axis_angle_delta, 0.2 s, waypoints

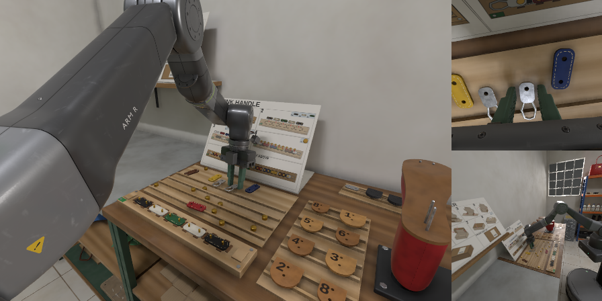R 689 -131 21, -13 6 -99, -52 -86 1, 31. Base. Camera 42 -203 381, 93 15 -35, 15 -99 -1

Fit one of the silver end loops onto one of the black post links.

position: 0.1 0.0 0.6; gripper: 1.3
base: 0.0 0.0 0.0
